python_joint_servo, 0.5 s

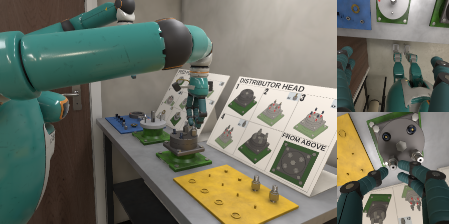R joints 104 38 -81 65 102 -88 -29, 570 -93 136, 1 2 -100, 23 97 2, 15, tips 0 -16 145, 12 16 146, -12 15 146. L joints 109 64 -67 99 -68 104 -27, 432 173 276, 0 0 -100, 0 -100 0, 126, tips 0 75 145, 12 -74 147, -12 -74 147. Torso joints 478. Base. Camera 109 -726 355, 48 85 -23, 87 -49 2
right.servo_j([1.818, 0.671, -1.416, 1.130, 1.776, -1.543, -0.510])
right.gripper.move(0.015)
right.move_thumb(0.000, -0.016, 0.145)
right.move_index(0.012, 0.016, 0.146)
right.move_middle(-0.012, 0.015, 0.146)
left.servo_j([1.905, 1.117, -1.164, 1.731, -1.191, 1.814, -0.467])
left.gripper.move(0.126)
left.move_thumb(0.000, 0.075, 0.145)
left.move_index(0.012, -0.074, 0.147)
left.move_middle(-0.012, -0.074, 0.147)
torso.move(0.478)
base.move(0.000, 0.000, 0.000)

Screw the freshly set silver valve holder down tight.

right.servo_j([1.786, 0.653, -1.351, 1.125, 1.725, -1.576, -1.595])
right.move_index(0.012, 0.016, 0.147)
left.servo_j([1.903, 1.116, -1.165, 1.730, -1.192, 1.814, -0.468])
